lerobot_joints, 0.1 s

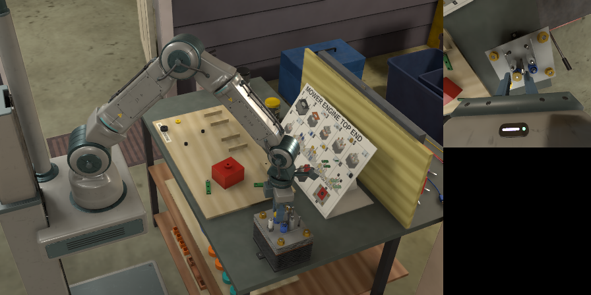R joints 13 39 -23 100 21 45 -32, 517 -257 853, 0 0 -100, -24 -97 0, 28. Torso joints 478. Base. Camera -26 -1170 1926, 29 72 -62, 93 -38 0
{"j1.pos": 12.8, "j2.pos": 39.2, "j3.pos": -22.6, "j4.pos": 100.3, "j5.pos": 20.5, "j6.pos": 44.6, "j7.pos": -31.7, "grip.pos": 25, "t1.pos": 478.2, "forward.pos": 0.0, "left.pos": 0.0, "turn_left.pos": 0.0}

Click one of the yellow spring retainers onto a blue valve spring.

{"j1.pos": 12.6, "j2.pos": 38.5, "j3.pos": -22.9, "j4.pos": 100.1, "j5.pos": 20.1, "j6.pos": 45.4, "j7.pos": -31.4, "grip.pos": 25, "t1.pos": 478.2, "forward.pos": 0.0, "left.pos": 0.0, "turn_left.pos": 0.0}
